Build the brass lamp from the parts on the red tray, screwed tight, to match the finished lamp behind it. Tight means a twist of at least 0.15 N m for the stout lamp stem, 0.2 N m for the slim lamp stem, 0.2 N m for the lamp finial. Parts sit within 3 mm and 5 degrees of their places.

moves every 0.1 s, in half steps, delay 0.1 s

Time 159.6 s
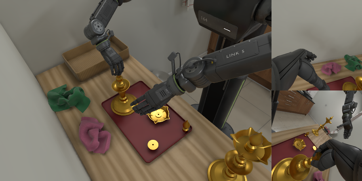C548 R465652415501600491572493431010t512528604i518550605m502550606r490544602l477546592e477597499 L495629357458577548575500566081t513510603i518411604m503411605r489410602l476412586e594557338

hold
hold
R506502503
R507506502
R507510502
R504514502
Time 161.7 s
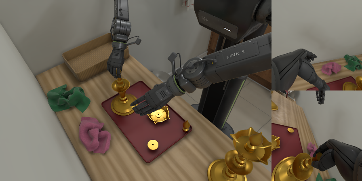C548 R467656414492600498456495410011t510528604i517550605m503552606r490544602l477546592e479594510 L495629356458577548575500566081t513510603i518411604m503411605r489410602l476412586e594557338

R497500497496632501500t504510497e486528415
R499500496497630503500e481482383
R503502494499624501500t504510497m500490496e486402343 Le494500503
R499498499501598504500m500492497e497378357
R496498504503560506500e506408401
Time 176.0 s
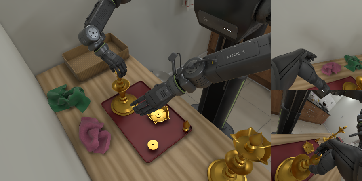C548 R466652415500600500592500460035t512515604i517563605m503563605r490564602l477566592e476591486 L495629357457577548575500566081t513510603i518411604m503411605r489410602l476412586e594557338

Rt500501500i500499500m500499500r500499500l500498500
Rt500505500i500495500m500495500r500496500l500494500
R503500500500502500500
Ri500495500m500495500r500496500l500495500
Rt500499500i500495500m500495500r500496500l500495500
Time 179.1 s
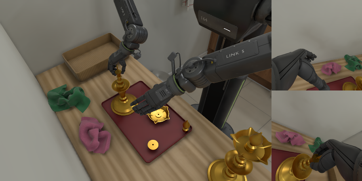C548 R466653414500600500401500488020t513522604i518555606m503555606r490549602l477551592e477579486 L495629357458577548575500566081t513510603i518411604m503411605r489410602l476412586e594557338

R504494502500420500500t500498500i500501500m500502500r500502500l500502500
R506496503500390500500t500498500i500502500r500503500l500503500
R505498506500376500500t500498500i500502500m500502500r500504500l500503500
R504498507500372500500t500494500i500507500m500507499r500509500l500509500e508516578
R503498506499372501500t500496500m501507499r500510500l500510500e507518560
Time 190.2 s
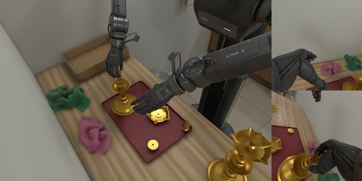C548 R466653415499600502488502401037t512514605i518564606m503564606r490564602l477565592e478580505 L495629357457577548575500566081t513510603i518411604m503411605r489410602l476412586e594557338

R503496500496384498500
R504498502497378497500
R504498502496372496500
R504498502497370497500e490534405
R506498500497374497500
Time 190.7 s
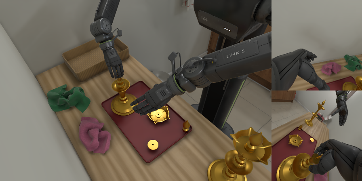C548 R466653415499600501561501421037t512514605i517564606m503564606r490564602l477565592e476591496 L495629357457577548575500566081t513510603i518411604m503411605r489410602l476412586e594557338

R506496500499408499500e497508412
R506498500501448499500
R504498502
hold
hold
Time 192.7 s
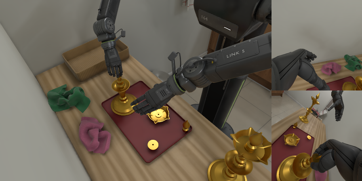C548 R466653415499600502515502401019t512523604i518555606m503555606r490549602l477551592e478581504 L495629357457577548575500566081t513510603i518411604m503411605r489410602l476412586e594557337

R507496499496598498500e503504509
R504496499496606498500
R501494499496618501500
R500494497496626504500
R500492497497630506500e488516426
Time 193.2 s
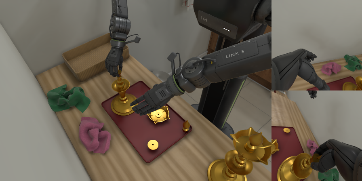C548 R466653414501600502442502419019t512524604i518555606m503555606r490549602l477551592e477583503 L495629357458577548575500566081t513510603i518411604m503411605r489410602l476412586e594557338

R500494497498630504500e490492399
R501494499498620504500e496464388
R501494499498584504500
hold
Rt504510498m500496498
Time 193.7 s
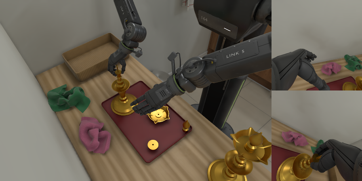C548 R466653414500600499401500485019t511523604i518555606m503555606r490549602l477551592e476580487 L495629356458577548575500566081t513510603i518411604m503411605r489410602l476412586e594557338

hold
R501494501
hold
hold
Rt502508498i500494498m500497499e503486489
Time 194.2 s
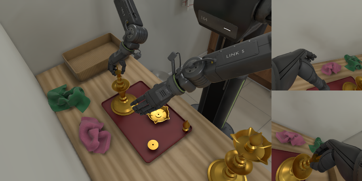C548 R466653414500600499401500488019t513523605i518555606m503555606r490549602l477551592e476580486 L495629357457577548575500566081t513510603i518411604m503411605r489410602l476412586e594557338

R503494500500494500500t501502500i500498500m500499500
R503494500500460500500t500499500i500501500m500501500r500501500l500501500e502480526
R504494502501420501500t500499500i500501500m500502500r500502500l500502500
R506496503501392501500t500499500i500502500r500503500l500503500
R505498506501380501500t500498500i500502500m500502500r500503500l500503500e506512591
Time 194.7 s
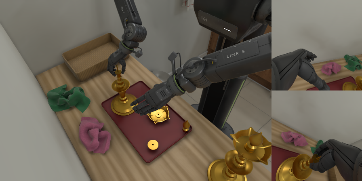C548 R466653413500600500407500462024t513520605i518557606m503557606r490550602l477552592e477577493 L495629356457577548575500566081t513510603i518411604m503411605r489410602l476412586e594557338

R504498507500374500500t500494499i500506499m500506499r500508500l500508500e508520581
R503498506499374499500i500507500m501508499r500509500l500512500e508516564
R501498504497380500500t500496500i500505500m501505499r500510500
R499496501496390501500t500499500i500502500e502514520
R499494499496394501500m500499500e497552508
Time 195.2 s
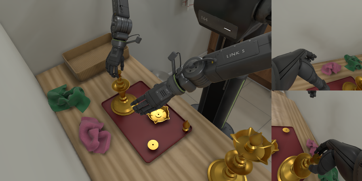C548 R467653415500600502471502404037t513514604i518564606m504565605r490562602l477565592e478579505 L495629357457577548575500566081t513510603i518411604m503411605r489410602l476412586e594557338

R499496499497388500500
R501498501497380497500
R503498503497374497500
R504496502496394496500
R506496500496432496500
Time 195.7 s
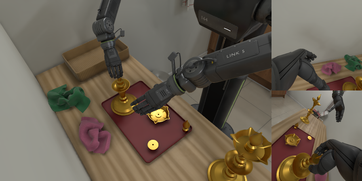C548 R466653415498600501550502414036t513515604i518564605m503564605r490564602l477566592e477592500 L495629357457577548575500566081t513510603i518411604m503411605r489410602l476412586e594557338

hold
hold
hold
hold
R504500502501500501500t500503500i500497500m500497500r500497500l500498500
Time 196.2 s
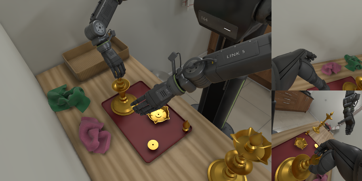C548 R466652415500600499567499426036t513515604i518564605m503564605r490564602l477566592e476593497 L495629357457577548575500566081t513510603i518411604m503411605r489410602l476412586e594557338

R503500500t500505500i500495500m500495500r500495500l500496500
R503500500i500495500
R501500501500502500500t500504500i500495500m500495500r500495500l500496500
R501498501500504500500t500504500i500494500m500495500r500495500l500496500
R504498502500512500500t500499500i500494500m500495500r500495500l500496500
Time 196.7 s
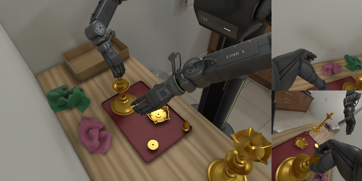C548 R466653415500600500567500426026t513519604i518558606m503558605r490558602l477561592e476593497 L495629357457577548575500566081t513510603i518411604m503411605r489410602l476412586e594557338

R503498500500544500500t500501500i500499500m500499500r500495500l500494500e502484526
R503500500500582500500t500506499i500498499m500499499l500494500
R501498501499608501500t501511498i500495498m500498499
R504496502499620501500t501511497i499494498m500498499
R506494500497618500500t502510498i499492498m500496499r500499500
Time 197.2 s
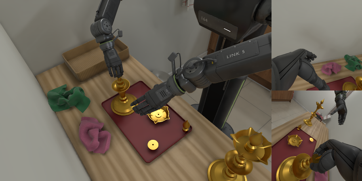C548 R466653415499600502526502404021t512523604i518556605m503556605r490552602l477553592e478587505 L495629357458577548575500566081t513510603i518411604m503411605r489410602l476412586e594557338

R506494497494612500500m500495498r500498500l500498500e504478513
R506494497494612500500i499490497
R504494496496618501500
R502494496496624504500i500492498
R500492497496626504500e488510437
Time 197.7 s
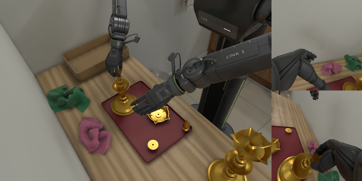C548 R466653414501600502446502416019t512523604i517555605m503556605r490550602l477551592e478586505 L495629356458577548575500566081t513510603i518411604m503411605r489410602l476412586e594557338

R500492497496626504500e489488409
R500494497497624503500e493458385
R501492499500598503500e499452400
R500492500501558504500e502464432
R501492501
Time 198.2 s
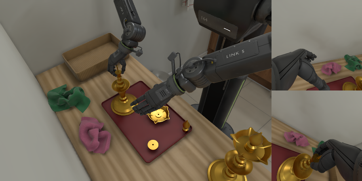C548 R466653414501600499402501482019t512523604i518554605m503555605r490550602l477551592e476581488 L495629356458577548575500566081t513510603i518411604m503411605r489410602l476412586e594557338

hold
hold
hold
Rt502506499i499496499m500497500
R501494501500494500500t500502500i500499500m500499500e501488499
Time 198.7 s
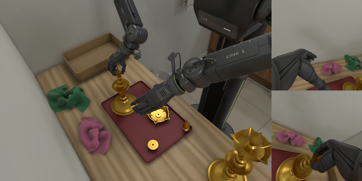C548 R466653414500600499401500488019t512523604i518554605m503555605r490550602l477551592e476580486 L495629357457577548575500566081t513510603i518411604m503411605r489410602l476412586e594557338

R503494503500460500500t500499500i500501500m500501500r500501500l500501500e502484526
R504494502500420500500t500499500i500501500m500502500r500502500l500502500
R506494503501392501500t500499499i500502499m500502499r500503500l500503500
R504496504500380500500t500498499i500502499m500503499r500503500l500503500
R505498506500376500500t500494500i500508500m500507500r500509500l500508500e509508577
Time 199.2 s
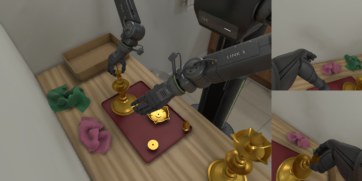C548 R466653414500600500415500447025t513520604i518557605m503558605r490552602l477553592e477578497 L495629356457577548575500566081t513510603i518411604m503411605r489410602l476412586e594557338

R503500506500376500500t500494500i500508500m501507500r500509500l500510500e508518567
R501498504497384500500t500497500i499505500m500503500r500509500l500510500
R499496501496392501500e502518523
R499496499496394501500i500499500m500499500e498548513
R500496500497388500500
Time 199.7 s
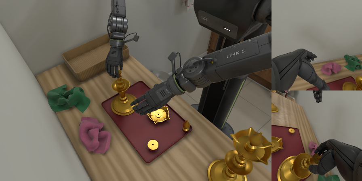C548 R466653415499600502483502401037t513515604i518564605m503564605r490563602l477565592e478582506 L495629357457577548575500566081t513510603i518411604m503411605r489410602l476412586e594557338

R501498501497378497500
R504498502497374497500
R506496500494390497500
R507496499494428497500
hold
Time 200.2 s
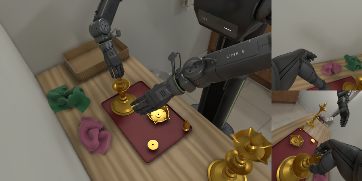C548 R466653415499600500561501420036t513515604i518564605m503564605r490564602l477566592e476593498 L495629357457577548575500566081t513510603i518411604m503411605r489410602l476412586e594557337

hold
hold
hold
R501500501t500502500i500498500m500498500r500498500l500499500
Rt500505500i500496500m500495500r500495500l500496500
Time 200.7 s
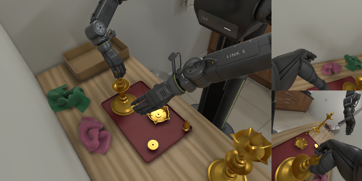C548 R466652415500600499568499426036t513515604i518563605m503564605r490564602l477566592e476593497 L495629357457577548575500566081t513510603i518411604m503411605r489410602l476412586e594557337

R501500501501502501500i500496500
Ri500496500m500495500r500495500l500496500
R503498503500504500500t500503500i500496500m500495500r500495500l500496500
R503498500500512500500i500496500m500495500r500495500l500496500
R503498500500544500500t500498500i500496500m500501500r500495500l500495500
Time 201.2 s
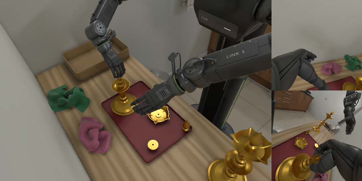C548 R466653415499600500566500425025t512519604i518557605m503557605r490556602l477560592e476593498 L495629357457577548575500566081t513510603i518411604m503411605r489410602l476412586e594557337

R503498500500580500500t501500500i499500500m500499500l500494500e504474545
R503498500500604500500t501506499i499499499m500498499
R504496502497612500500t501510498i499497499m500496499r500499500
R506496500497612500500t501512498i500495499
R507496499496610498500t501509498i500494499m500496499e504480513
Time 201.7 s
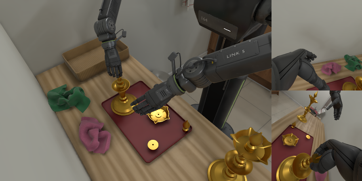C548 R466653415499600502511502401021t513523604i517557605m503556605r490552602l477553592e478586507 L495629357457577548575500566081t513510603i518411604m503411605r489410602l476412586e594557338

R506496497496610498500t501508498i500492498m500495498r500499500l500499500
R504496496496616501500t502509498m500494498r500498500l500498500
R502494496496622501500
R502494496497626503500e488514440
R500494497497628503500e487498416
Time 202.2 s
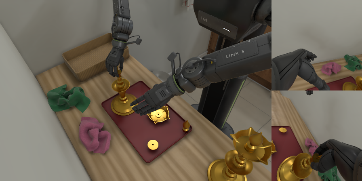C548 R466653414501600501435501424019t512524604i518556605m503556605r490550602l477551592e477587504 L495629357458577548575500566081t513510603i518411604m503411605r489410602l476412586e594557338

R500494497498626504500e490466391
R500494497498604504500e497450392
R500492500501566504500
hold
hold
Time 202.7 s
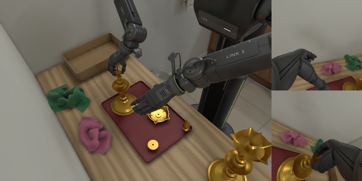C548 R466653414500600499401500486020t512523604i518555605m503555605r490550602l477551592e476581488 L495629356457577548575500566081t513510603i518411604m503411605r489410602l476412586e594557338

R501494501501504501500
Rt504510498i499494499
hold
Rt503508498i499495499m501496499
Rt500503499i500498499m500499499
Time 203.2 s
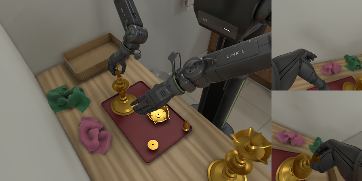C548 R466653414500600499401500488020t512523604i518555605m503555605r490550602l477551592e476581487 L495629357457577548575500566081t513510603i518411604m503411605r489410602l476412586e594557338

R501494501500496500500t499500500i500500499m500501500r500501500l500501500e502484496
R501494501500476500500t500499500i500501500m500501500r500502500l500502500e503476509
R504494502500454500500t500499500i500502500m500502500r500503500l500503500
R504496502500436500500t500498500i500502500m500502500r500503500l500503500
R504498504500432500500t500495500i500506500m500507500r500507500l500507500
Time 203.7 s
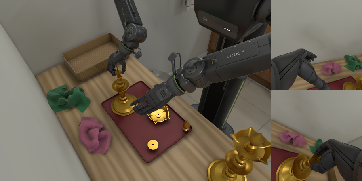C548 R466653414500600500404500473025t512520604i518558605m503558606r490552602l477554592e477578491 L495629356457577548575500566081t513510603i518411604m503411605r489410602l476412586e594557338

R503498503500450500500i500507500m500507499r500511500l500509500
R503498503500472500500i500504500m500505499l500510500
Rt501499500m500501500r500506500
hold
hold
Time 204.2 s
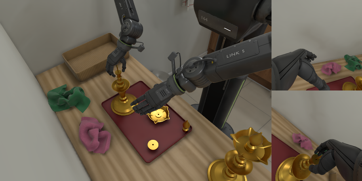C548 R466653414500600500415500448036t512515604i518564605m503564605r490564602l476565592e477578496 L495629357457577548575500566081t513510603i518411604m503411605r489410602l476412586e594557338

hold
Rt500506500i500495500m501494500r500495500l500496500
hold
Ri500495500m500494500r500495500
R501500501500502500500t500504500i500495500m500494500r500495500l500496500
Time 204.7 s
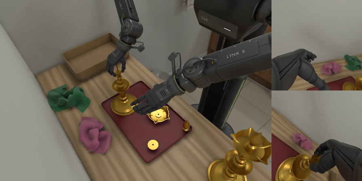C548 R466653414500600500415500448026t513520605i518559605m504559606r490559602l476562592e477578496 L495629357457577548575500566081t513510603i518411604m503411605r489410602l476412586e594557338

Rt500499500i500495500m500499500r500495500l500496500
Rt500501500i499500500m500499499r500494500l500494500
R503498503500504500500t501514496i499495498m500496498l501494500
R503498503500506500500t503527491i499489496m500492497
R501498501499516501500t504533485i500483494m500490496
